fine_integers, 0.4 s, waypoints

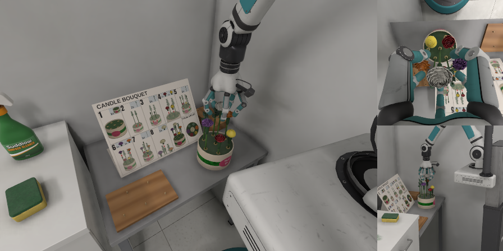R 502 26 259, 0 0 -100, 68 74 0, 74, tips 0 -45 147, 43 -14 146, 26 36 146, -26 37 147, -42 -13 146. Camera 20 334 628, 73 -27 -62, -33 -94 2
50173,2578,25851,11378,29264,73,7401,0,-4486,14655,4299,-1376,14639,2627,3646,14647,-2615,3688,14657,-4201,-1349,14638

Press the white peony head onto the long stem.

49348,2505,32150,11386,29287,67,7455,0,-4486,14653,4312,-1380,14632,2682,3719,14615,-2598,3685,14663,-4273,-1350,14602
